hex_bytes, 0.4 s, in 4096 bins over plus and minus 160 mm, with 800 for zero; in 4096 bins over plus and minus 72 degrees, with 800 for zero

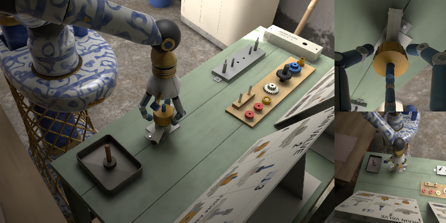R 11 657 638, 2 100 1, -73 1 68, 63, tips 0 -39 146, 34 20 146, -35 20 146. Camera 717, 2 71 70, 100 -3 0

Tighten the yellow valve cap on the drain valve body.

8037FF7FF7FD8005719D08008348017D87E68018337E0801
